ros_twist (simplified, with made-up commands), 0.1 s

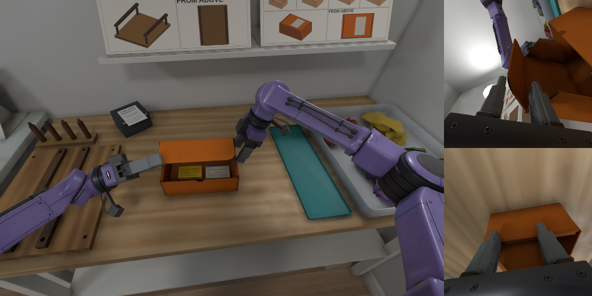R 583 -121 908, 2 35 -94, -100 3 0, 58. L 501 108 990, 17 -97 17, 65 -1 -76, 38. Base. Head -7 46. Camera 128 -10 1398, 69 -8 -71, -12 -99 0

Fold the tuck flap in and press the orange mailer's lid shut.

right_twist: {linear: {x: 0.000, y: 0.000, z: 0.000}, angular: {x: 0.00, y: 0.00, z: 0.00}}
right_gripper: {position: 0.058}
left_twist: {linear: {x: 0.005, y: 0.119, z: 0.023}, angular: {x: 0.00, y: 0.00, z: 0.00}}
left_gripper: {position: 0.038}
cmd_vel: {linear: {x: 0.000, y: 0.000}, angular: {z: 0.00}}
head: {pan: 0.00, tilt: 0.00}
